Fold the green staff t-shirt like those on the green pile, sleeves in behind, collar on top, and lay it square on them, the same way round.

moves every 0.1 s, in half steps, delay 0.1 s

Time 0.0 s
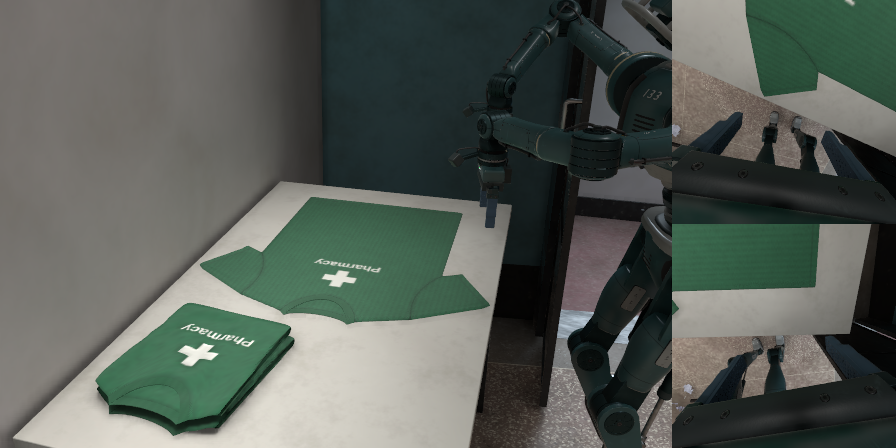C524 R610662714499600500509500600110e660570756 L585662620499600500509500600110e616602552

hold
L498498498
L496494496500500502500
L492486492
L488478486500498504500
L482470482500498506500
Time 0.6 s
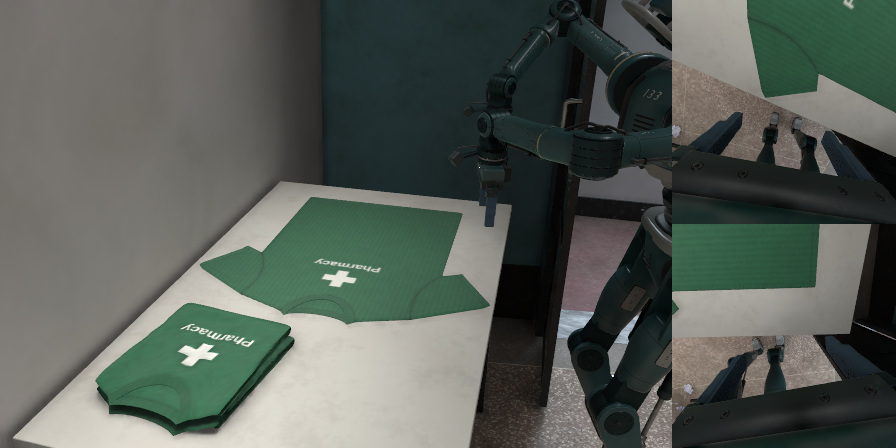C524 R610662714499600500509500600110e660570756 L584661619498600500509500600110e616601551

L480464478500498508500
L474456472500498510500
L472450468500498510500
L469444466500496510500
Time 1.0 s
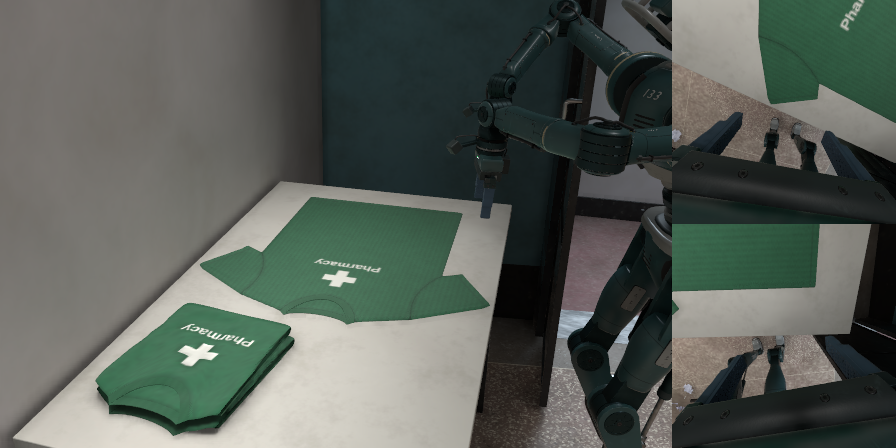C524 R610662714499600500509500600110e660570756 L580653614492600500508500600110e619598548

L467442463500496512500
L465438461502496514500
L463434459500496514500
L461432457500496514500
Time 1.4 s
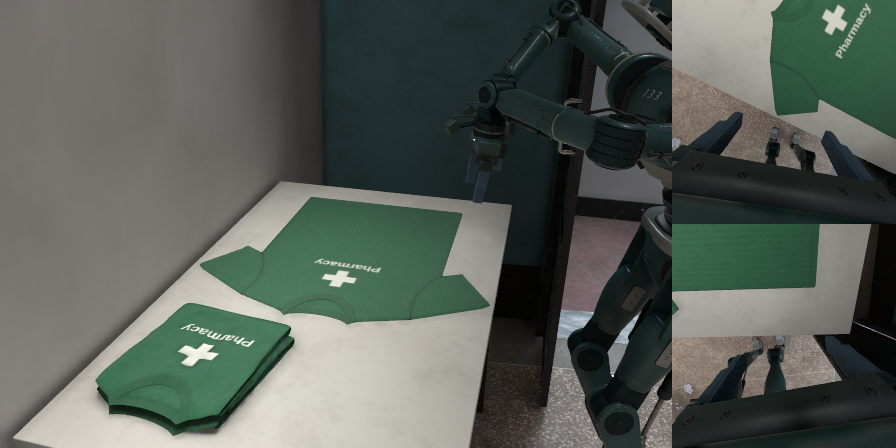C524 R610662714499600500509500600110e660570756 L572638604482598501504500600110e623592542

L459430457500498514500
L459430455500496514500
L461430455500496514500
L461430457500496514500
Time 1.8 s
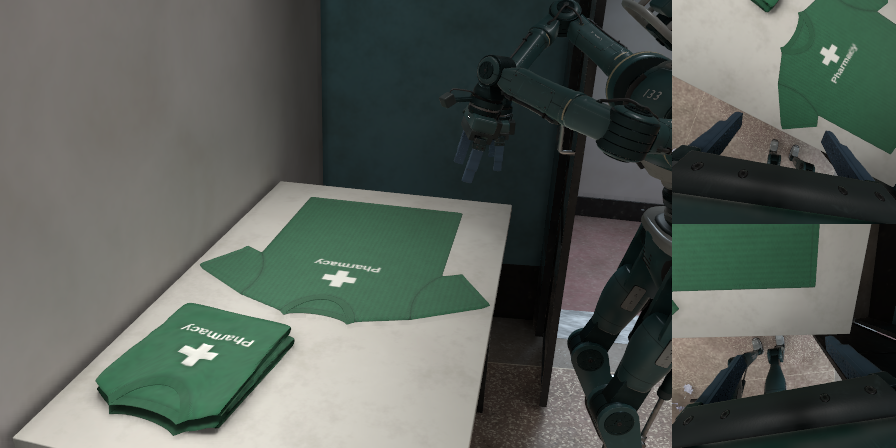C524 R610662714499600500509500600110e660570756 L564624596473596500502501600110e625588540

L461432459500496514500e512472496
L463434459500496514500
L465436459500496514500
L467440463500496512500
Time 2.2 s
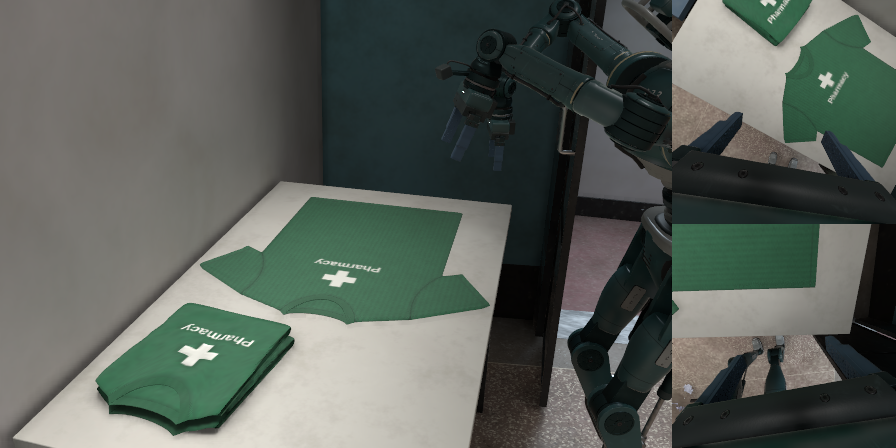C524 R610662714499600500509500600110e660570756 L555609587463593499499501600110e627583539

L469444466500498512500
L472450470500498512500
L474454472500498510500
L478460478500498508500
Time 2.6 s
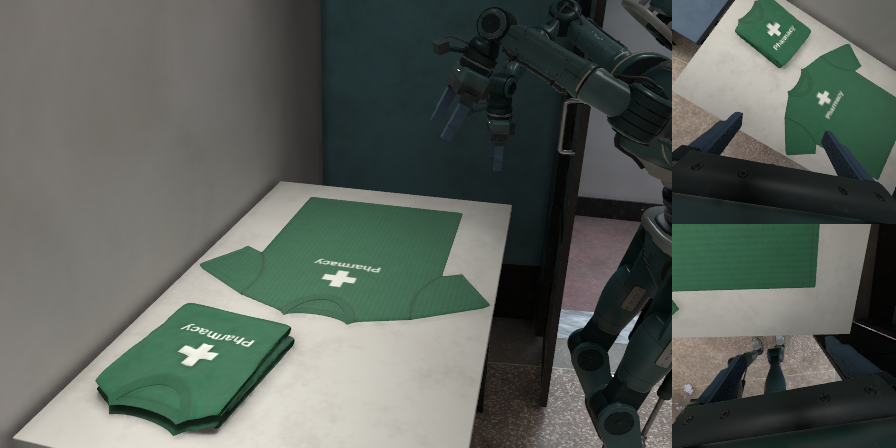C524 R610662714499600500509500600110e660570756 L549597579455589499497500600110e628579540

L482468482500498506500
L486476486500498506500
L490486490
L496494496
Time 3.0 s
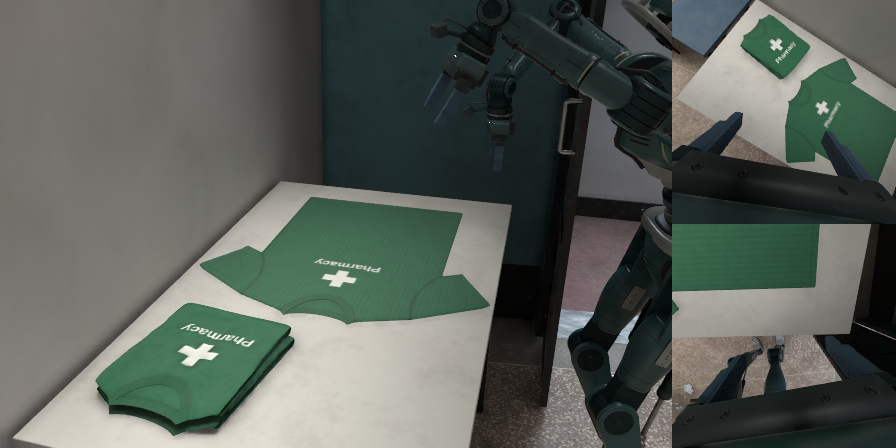C524 R610662714499600500509500600110e660570756 L544589574451587498495500600110e628576542

L498498500
hold
L500500500
hold
B501501500
B505505498
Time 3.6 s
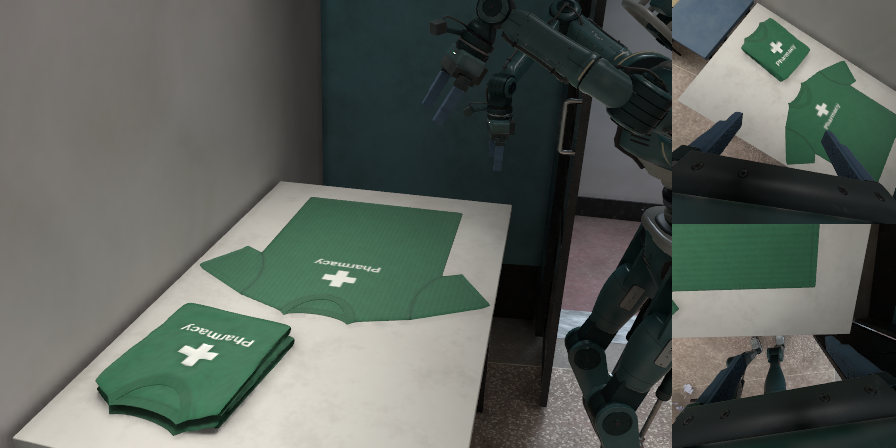C524 R610662714499600500509500600110e660570756 L544588574450587498495500600110e628576542

B511511496
B517516495
L496504496 B522520494
B526524492
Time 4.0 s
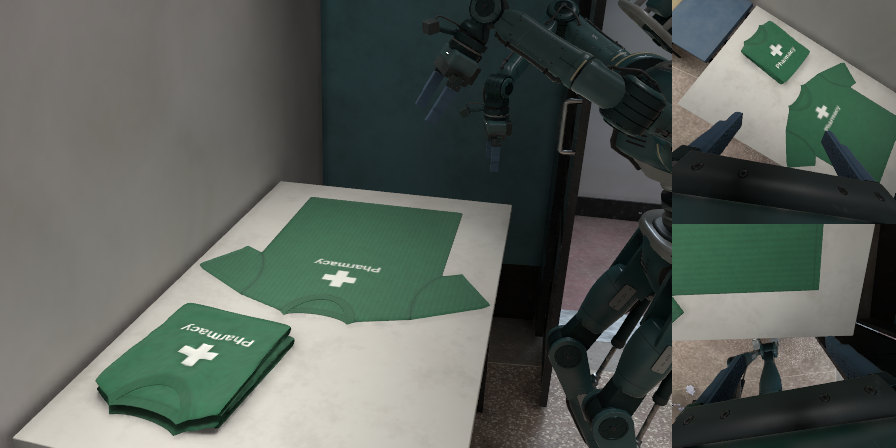C524 R605662711499600500511500599110e654570751 L537588571450587498497500600110e619576537

B529528491
B532531490
B535533489
B537534488
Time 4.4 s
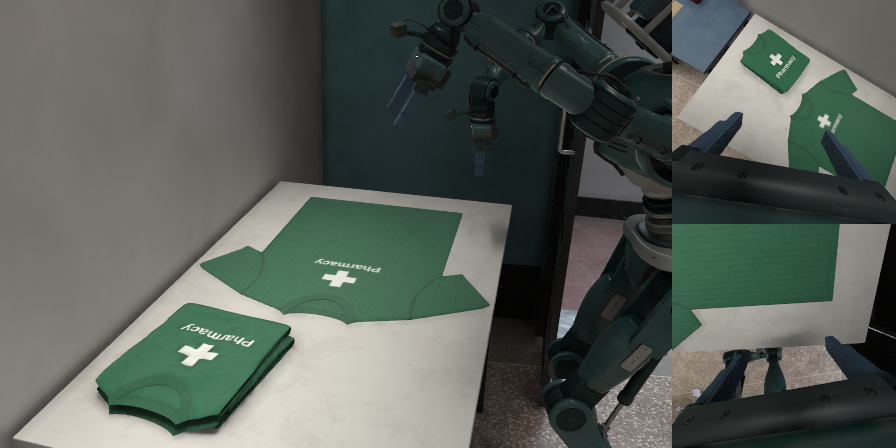C524 R592662702499600500514500599110e642570740 L521588564450587500499500600110e601576528

B538535488
B538536489
B537535489
B535534489
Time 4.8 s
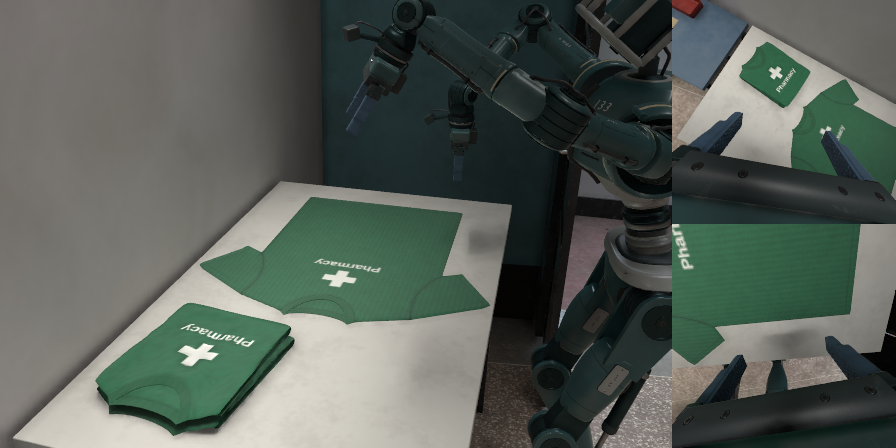C524 R576662692499600500517500599110e627570729 L500588557450587502503500600110e579576518

B533532489
B531529490
B527525492
B523521493
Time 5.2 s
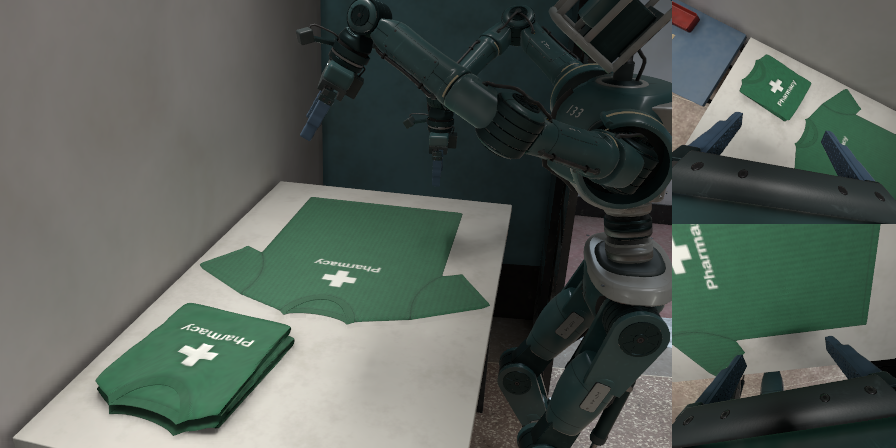C524 R562662684499600500520500598110e615570719 L482589551451587503506500600110e560576510

B518517494
B513513496
B508508498
hold
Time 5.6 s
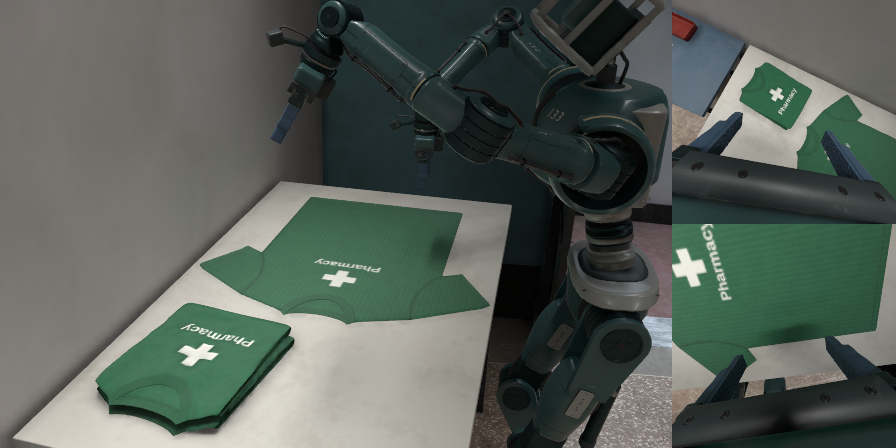C524 R555662680499600500522500598110e610570716 L473589549451587504508500600110e552576507

hold
hold
R500498502
R496496512502498502500
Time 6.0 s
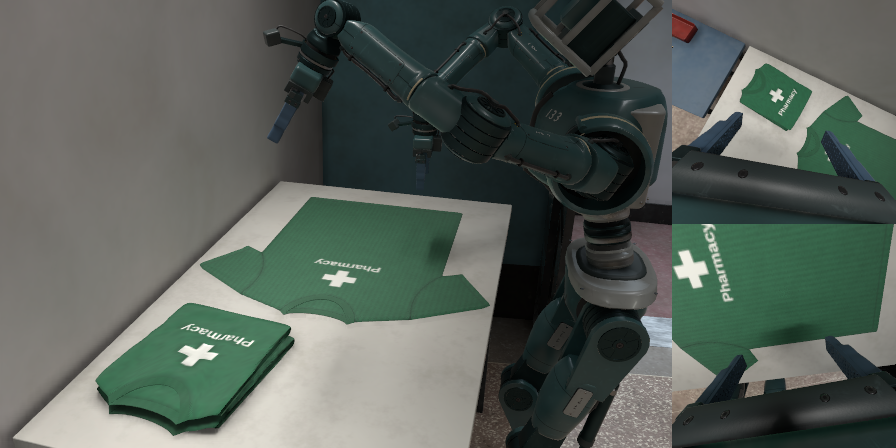C524 R555662680499600500522500598110e609570715 L472588549450587504508500600110e552576506

R494492532504496504500
R493484552506494506500
R493478572508490506500e540496515
R497474588510486506500e548498515
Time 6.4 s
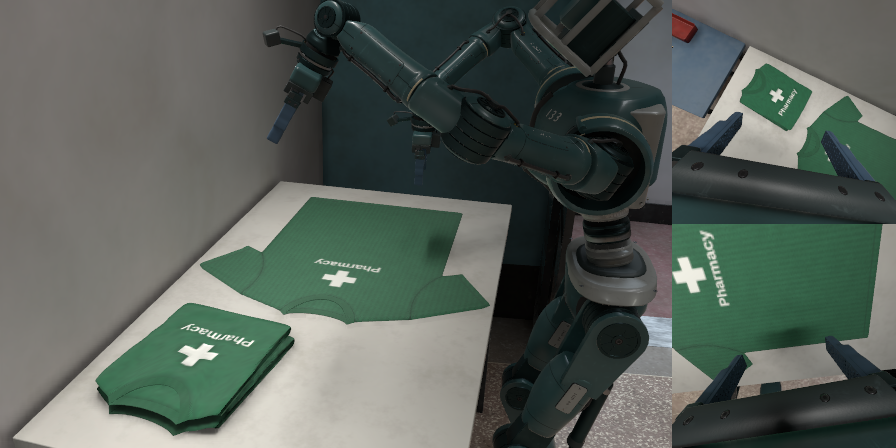C524 R554660686496600503519498598110e613570717 L472588548450587504508500600110e552576506

R500472602512486508500e558504519
R510472612514484506500e566512523
R520474620514480504500e570522525
R530482622514476502500e574530523
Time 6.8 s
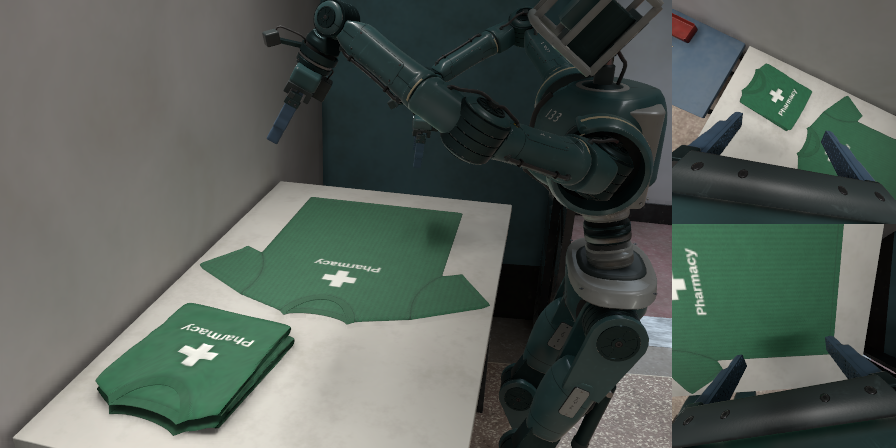C524 R555653712490599511506489599110e630573723 L472588548450587504508500600110e551576506

R538492619512474500500e572540521
R546504611510472496500
R551518599508468494500
R551532585504464492500
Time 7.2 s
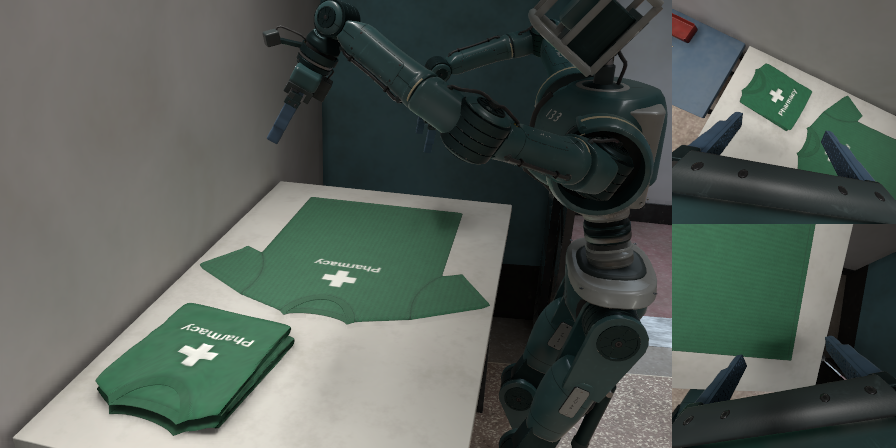C524 R564652737487598516486482597110e645584727 L472588548451587504508500600110e551576506

R547546567502460488500e538580513
R537558547500456488500e528584508
R526566528496454488500e512584506
R514566512494450488500e498580504
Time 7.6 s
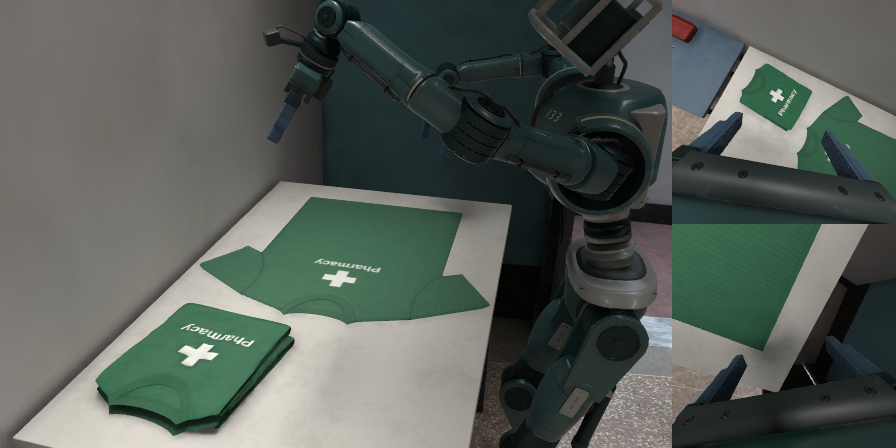C524 R573663750490599512455484588110e651602729 L472589548451587504508500600110e551577507

R502566498494448488500e488574500
R492564488494448490500e478570498
R482554482494450492500e472562496
R478546478496452492500e470554494
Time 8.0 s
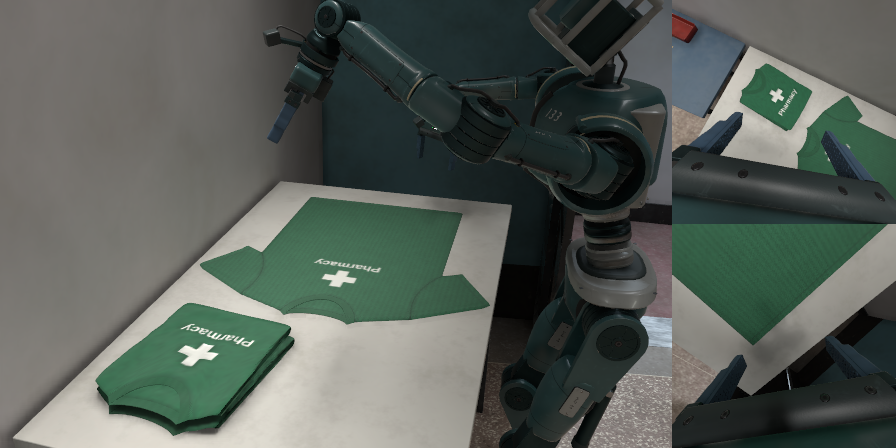C524 R572678749495600504424493564110e647618729 L472589548451587504508500600110e551576506

R474538476496456494500e466544493
R474530478496462494500e468532494
R478522482498470496500
R484514486500478498500
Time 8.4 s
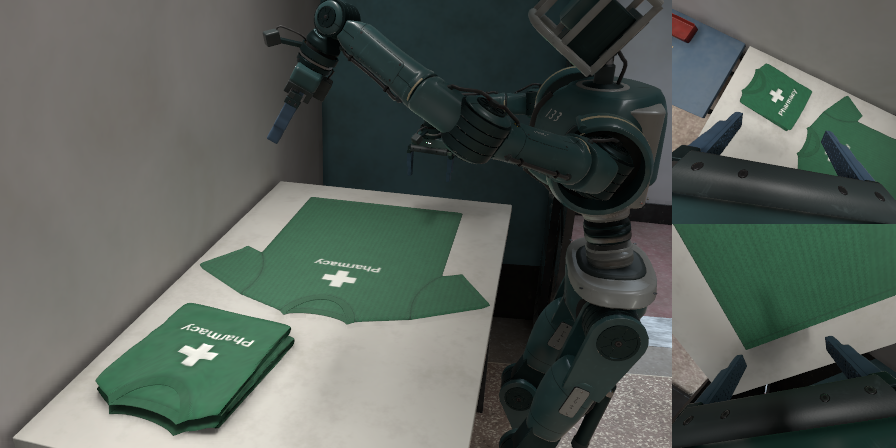C524 R568685745499600501408499540110e641624728 L472588548450587504508500600110e551576506

R490508490500486498500
hold
hold
R500500500
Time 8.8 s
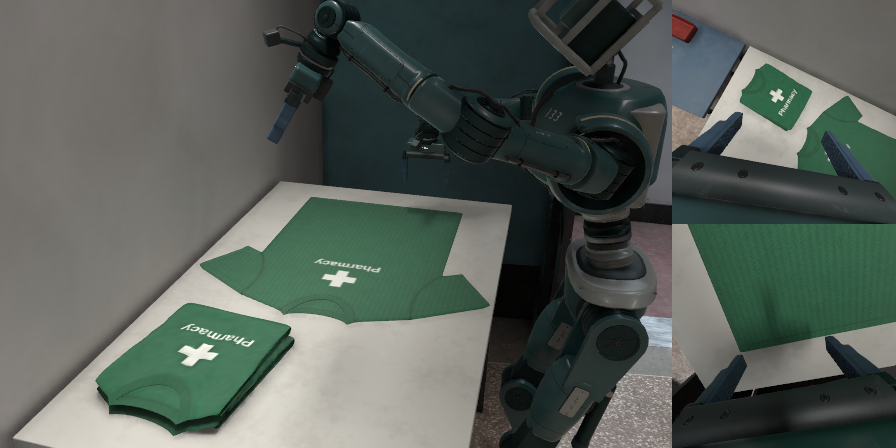C524 R565687742500600500404500529110e638627727 L472589548450587504508500600110e551576506

L502502502
L504508502500498498500
R500502500 L506514504502494498500
R500502500500500500497 L508520508502492498497
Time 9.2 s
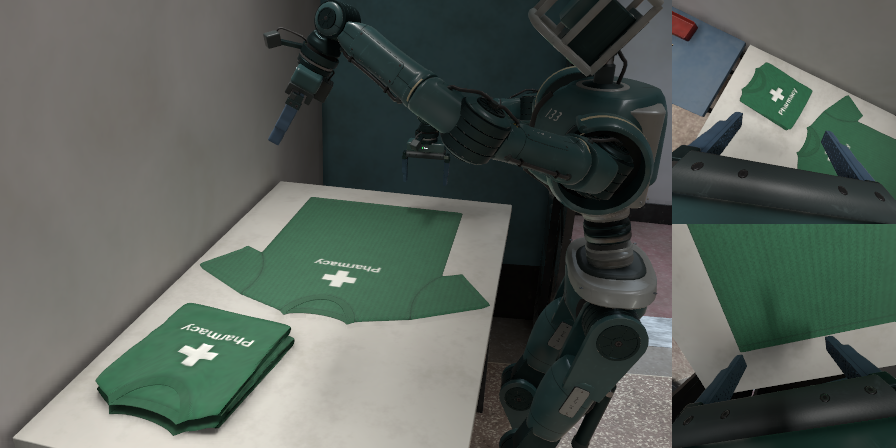C524 R565687742500600500404500529110e638627727 L473590549451587504507500600110e551576506

R500504500 L510526510502492498500
R500504502 L514532512502490496496
R500504500 L516538514502488494500
R500506500500500500495 L518544516504486494500
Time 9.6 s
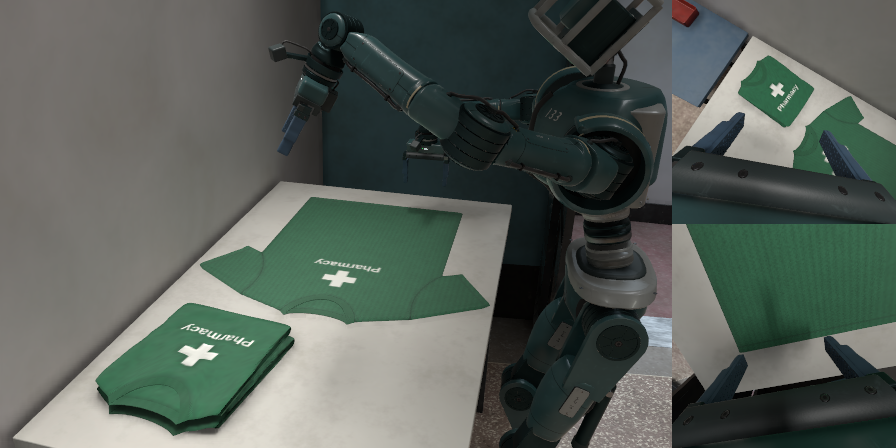C524 R565688742500600500404500529107e638627727 L475596551453588502499498600105e551578505

R500506500 L522548518504484494500
R500506500500500500497 L524552520504482494495
R500508500 L524556522504480494500
R500508500500500500497 L526560524504480492496
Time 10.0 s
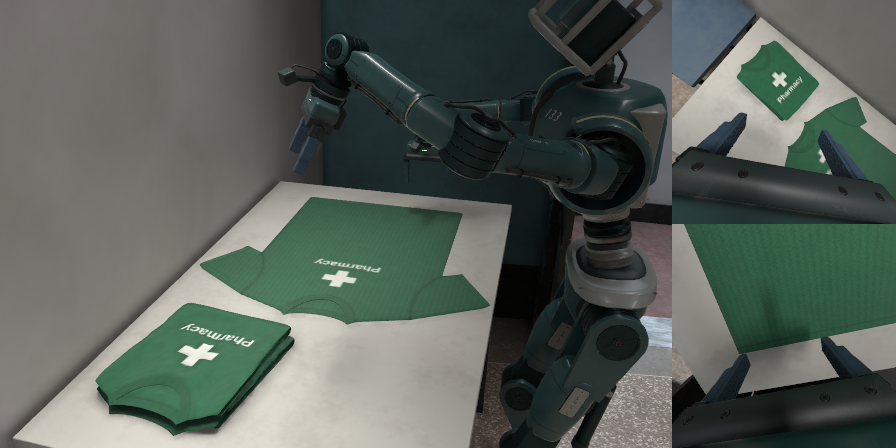C524 R565689742500600500404500529099e638628727 L480607556457590498486495599100e550582504

R500508500 L528564526506480492500
R500508500500500500496 L530566526506478492497
R500508500 L530568526506476492500
R500508500500500500497 L532570528506476490496
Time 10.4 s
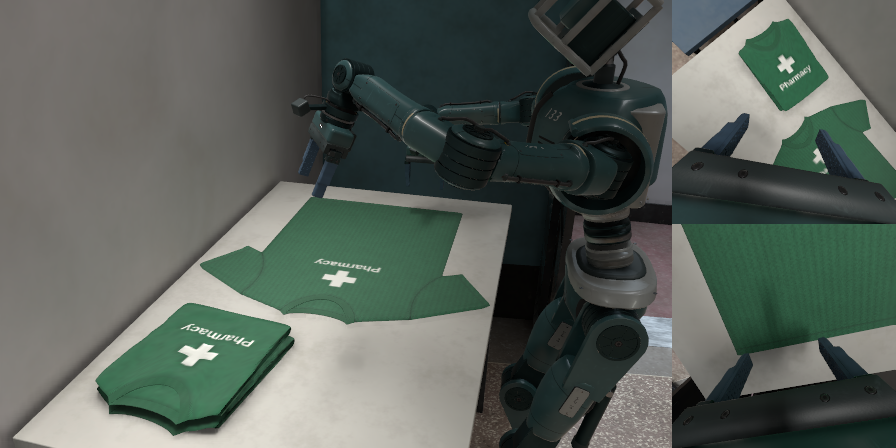C524 R565691742500600500404500529092e638629727 L486621561462593495469492595093e549586504

R500510500 L532572530506476490500
R500510500500500500496 L532574530506476490496
R500508500 L534574531506474490500
R500508500500500500496 L534574531506474492497
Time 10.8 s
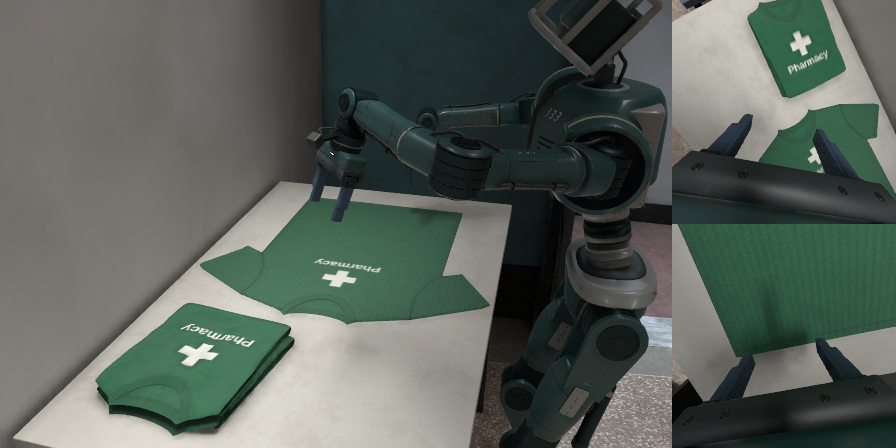C524 R565693742500600500404500529085e638629726 L493637568470595494452491587085e546592507

R500510500 L534576533506476492500e488524520
R500510500500500500497 L534576533506476490496e488526522
R500508500 L534574531506474490500e488526524
R500508500500500500496 L534572531506474490497e490534520
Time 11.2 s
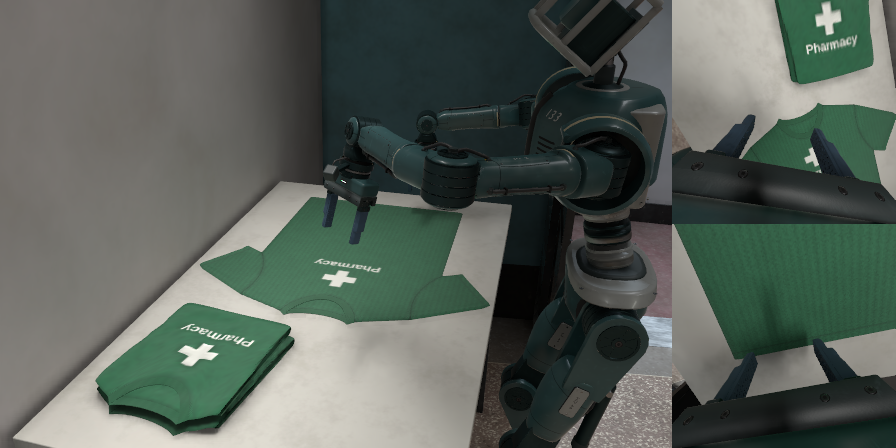C524 R565695742500600500404500529078e638631726 L501656576479598493433491574078e543600512

R500510500 L534572531506476492500e490538522
R500510500500500500497 L532570530506476492496e492534522
R500508500 L532568528506476492500
R500508500500498500497 L530566528506478492497
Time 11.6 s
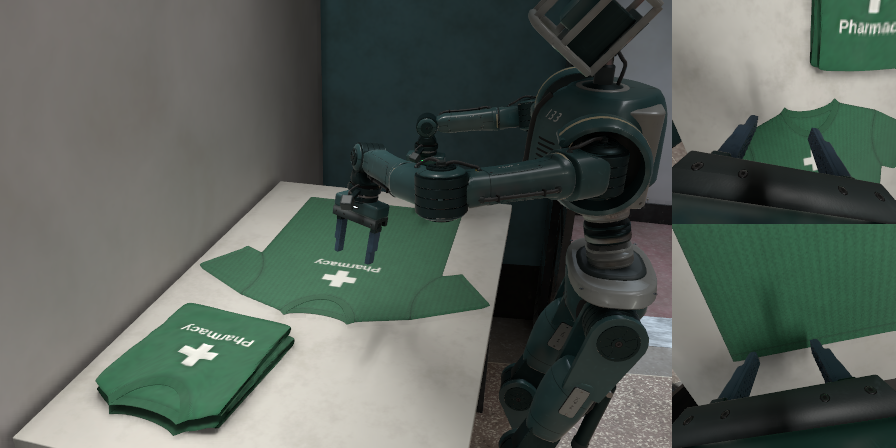C524 R565697742500600500404500529071e637632726 L508672583487599494420493559071e541607517

R500508500 L528564528504480492500
R500508500500500500497 L526560526504480492500
R500506500 L526556524506480494500
R502506500 L524552522506482494495
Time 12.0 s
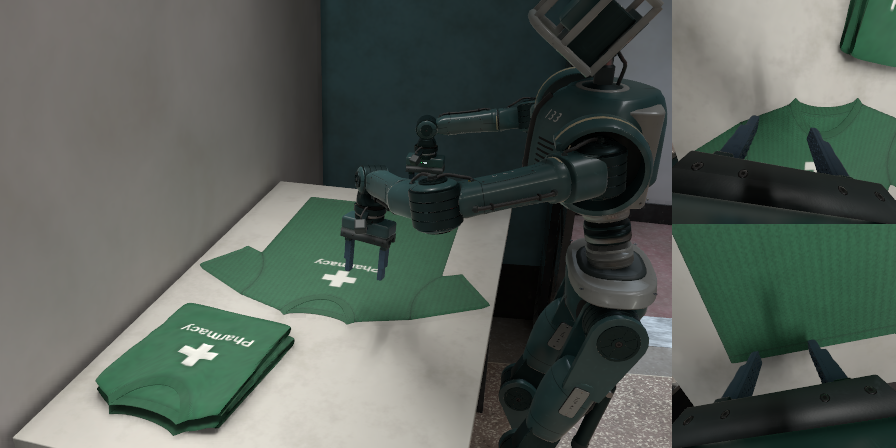C524 R565699742500600500404500529065e637632726 L514685589493600496411496546068e540615521

R502506500 L522546522504484494500
R500506500500500500496 L520542520502484494500
R500504500 L516538518504486496500
R500504500 L514534514504490496500
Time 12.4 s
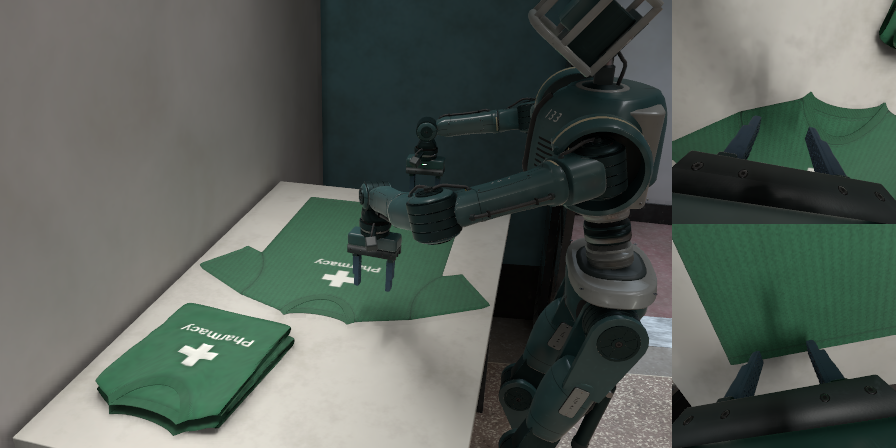C524 R565700742500600500404500529061e637633725 L518695593498600498406499535063e541621525

L514528512502492496500
R500504500 L510522510502492498497
L506514506
L504508502500498500500
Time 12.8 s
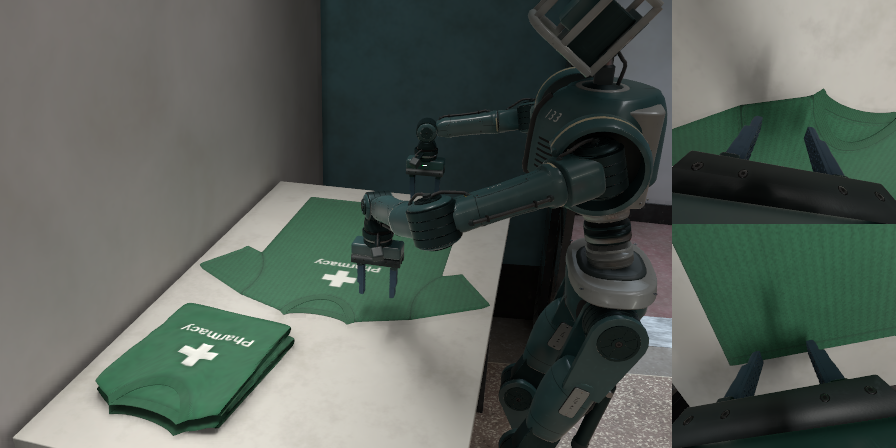C524 R565701742500600500404500529061e637633725 L521700595500600500404500530060e541624527

L502504502500498500500
hold
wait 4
L498500498
hold
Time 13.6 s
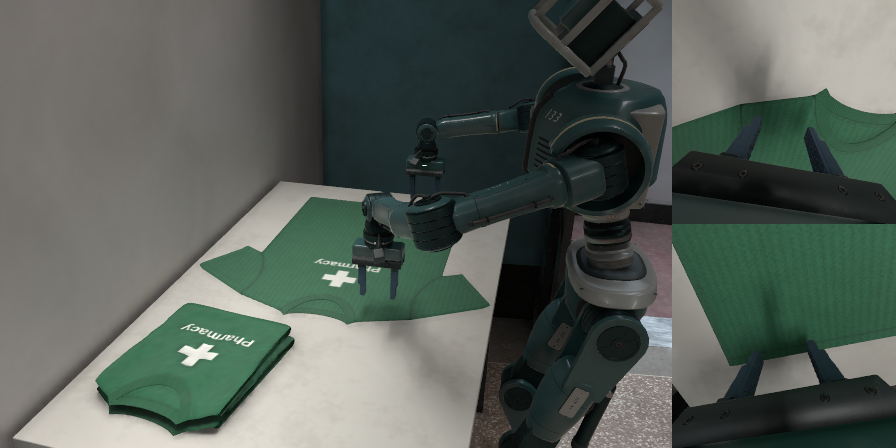C524 R565701742500600500404500529061e637633725 L521701596500600500404500529060e541625527

hold
hold
R500502500 L500502500
R500504500 L500504500
R502508500 L502508502
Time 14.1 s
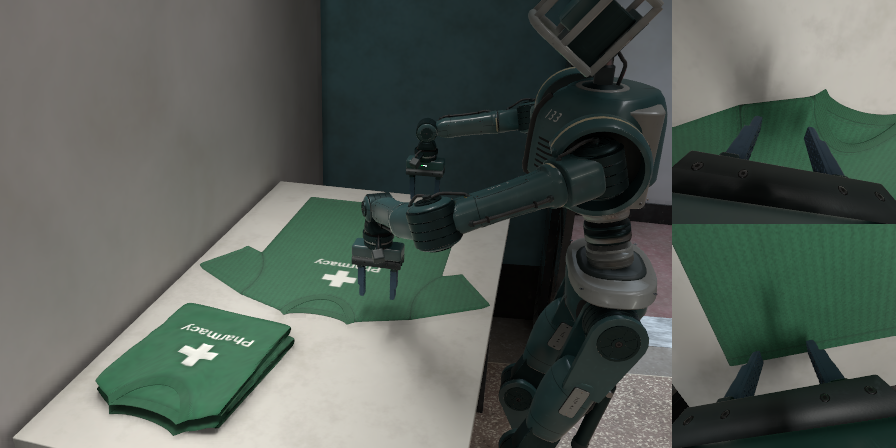C524 R565701742500600500404500529061e637633725 L521701595500600500404500529060e541625527

R502510502 L502510502
R502514502 L502512502
R502516502 L502516500
R504518502 L502518500
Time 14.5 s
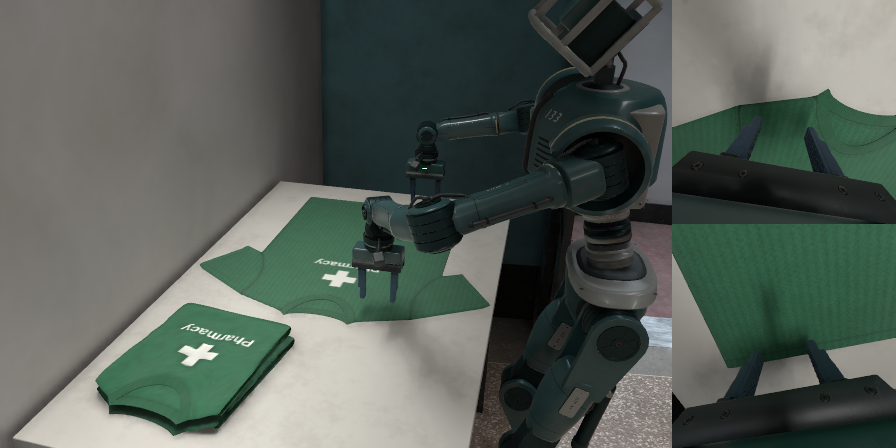C524 R565704743500600500404500529061e637634725 L521703596500600500404500529060e541626527

R504518502 L502518502
R504518502 L502518502
R504520504 L502520502
R504520504 L502520502
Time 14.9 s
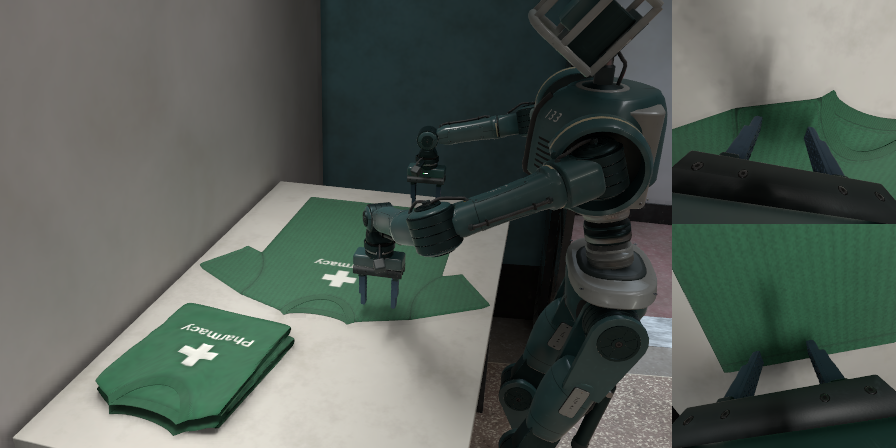C524 R566708743500600500404500529061e637635724 L521707596500600500404500529060e542628528

R504520502 L502520502
R504518502 L502518502
R502516502 L502516502
R502514502 L502514500
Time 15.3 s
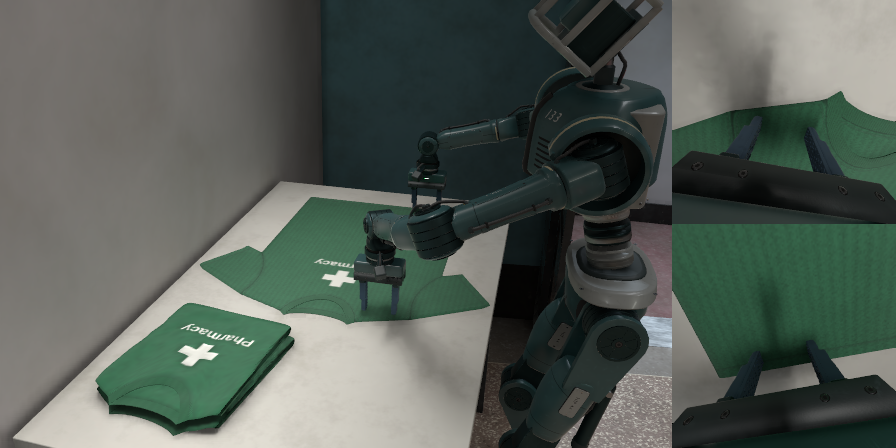C524 R567712744500600500404500529061e637637724 L522712596500600500404500529060e542630530

R502512502 L502512500
R502508502500500500497 L502508500
R502510502
L502504500
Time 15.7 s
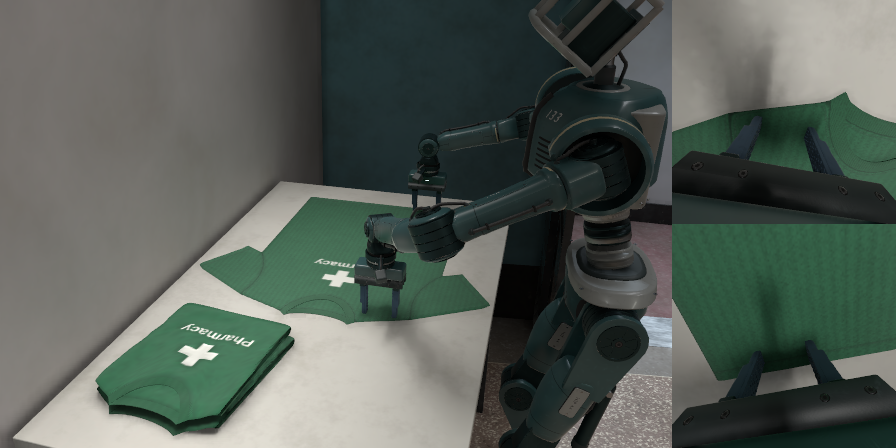C524 R567713744500600500404500529058e636638723 L522714596499600500404499529060e543631530

hold
hold
L500504500500500498500
R502510500500500500503
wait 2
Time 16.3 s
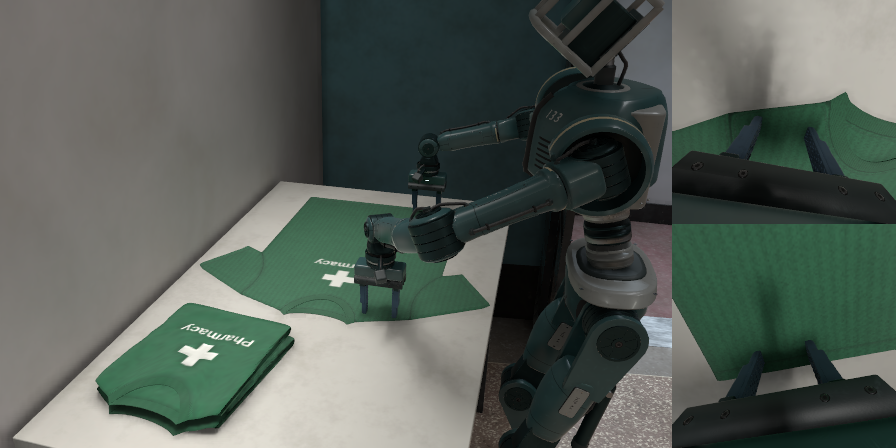C524 R567713744499600500404499528061e637638723 L522714596500600500404500529060e543631530

R504510500500500498495 L502504500500500500496
hold
hold
R502510500500500498497
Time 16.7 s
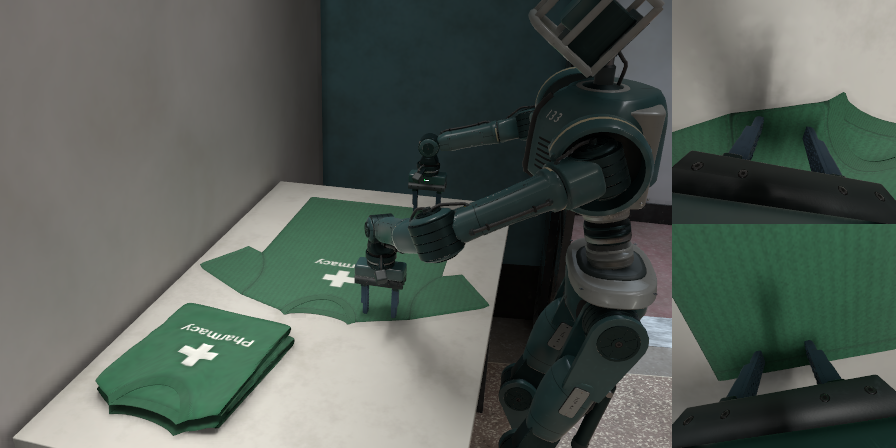C524 R567713744499600500404499528056e637638723 L522714596499600501404499529056e543631530

hold
hold
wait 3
R502510500500502500503
hold
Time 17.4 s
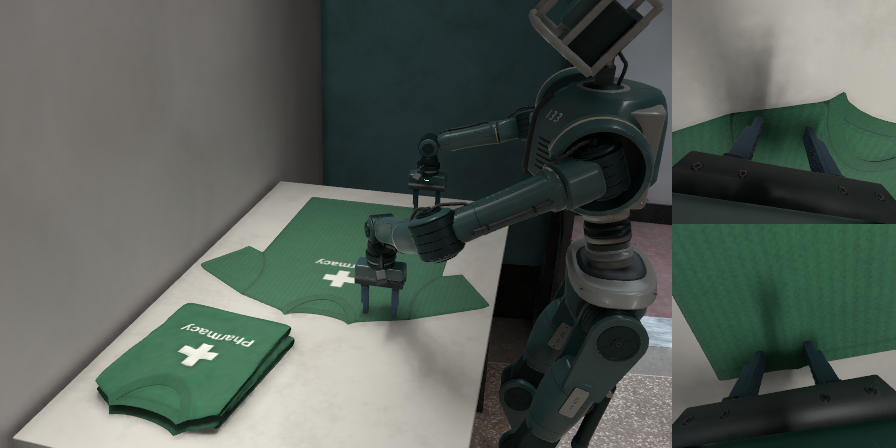C524 R567713744500600500404500528053e636638723 L522714596499600501404499529056e543631530

hold
R502510500498500498497
hold
hold
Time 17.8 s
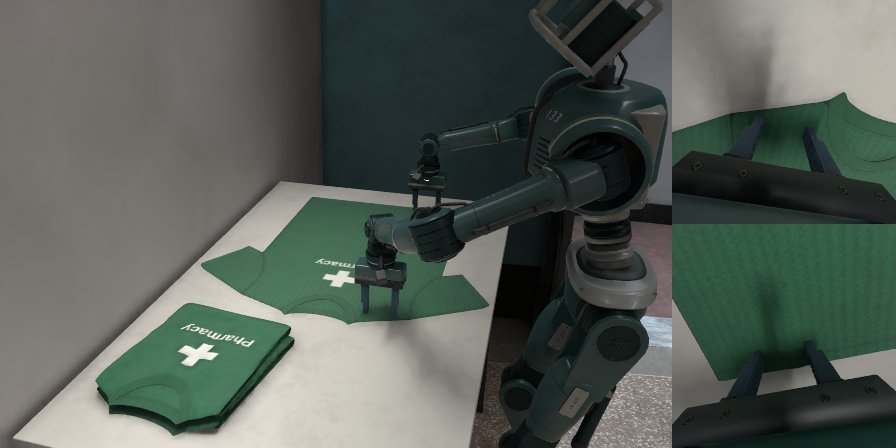C524 R567713744500600500404500529053e636638723 L522714596499600501404499529056e543631530

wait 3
R502510498500500498503
hold
hold
R502510500500500500497
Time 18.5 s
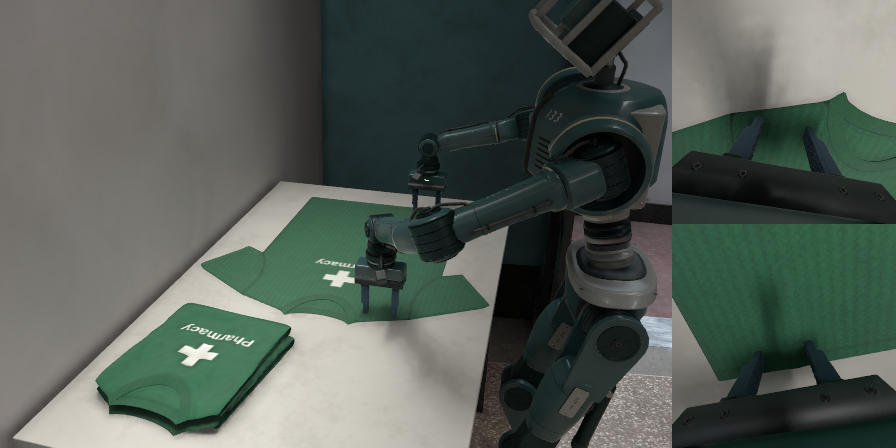C524 R567713744500600500404500529056e636638723 L522714596499600501404499529056e543631530

hold
hold
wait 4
R502510498500500498503
hold
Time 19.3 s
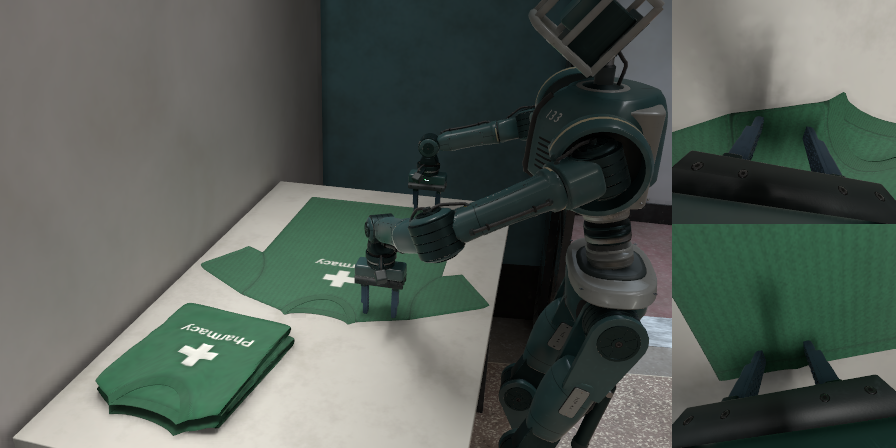C524 R567713744499600500404499529053e637638723 L522714596499600501404499529056e543631530

hold
R502510500500500500497
hold
hold
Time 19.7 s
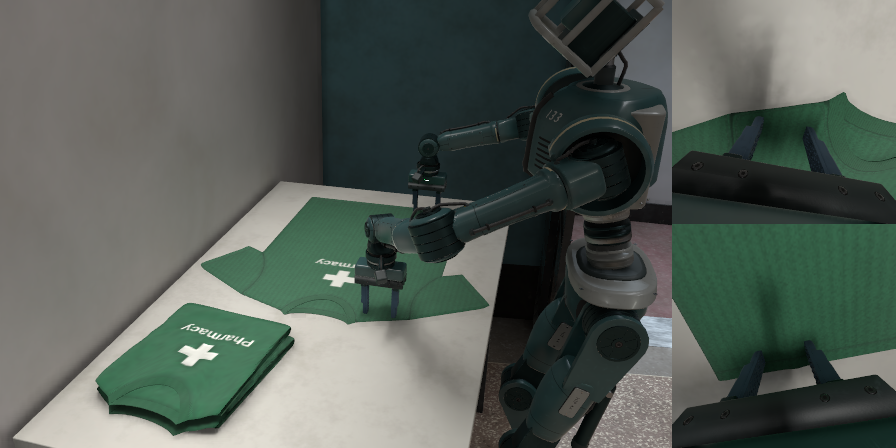C524 R567713744499600501404499529053e637638723 L522714596499600501404499529056e543631530

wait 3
R502510500498500498503
hold
hold
R502510498500500500497
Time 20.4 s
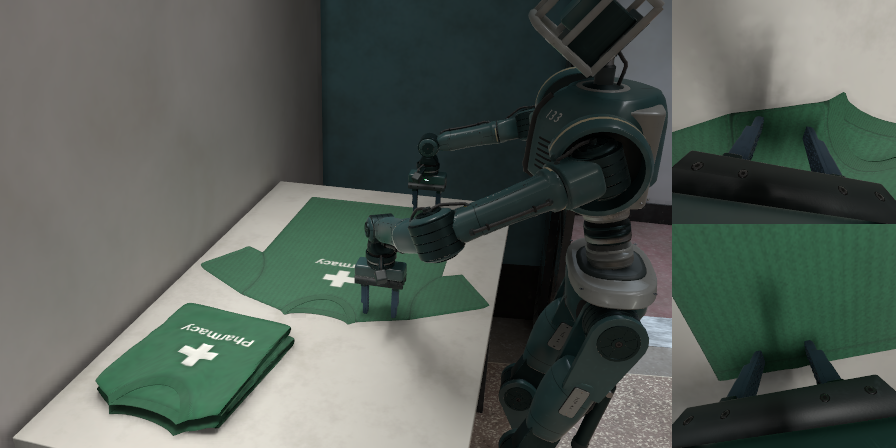C524 R567713744500600500404500529056e636638723 L522714596499600501404499529056e543631530

hold
hold
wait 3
R502510500500500498503
hold
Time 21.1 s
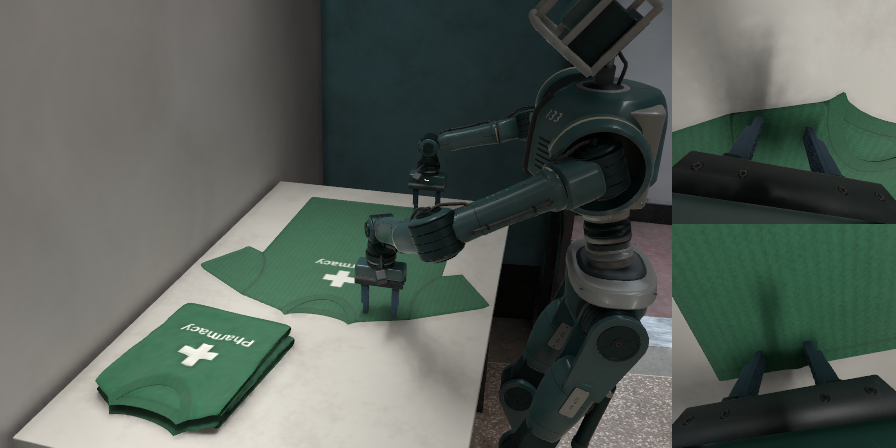C524 R567713744499600500404499529053e637638723 L522714596499600501404499529056e543631530

hold
R502510498500500500497
R502510498500500500495 L500504500498500498495
hold
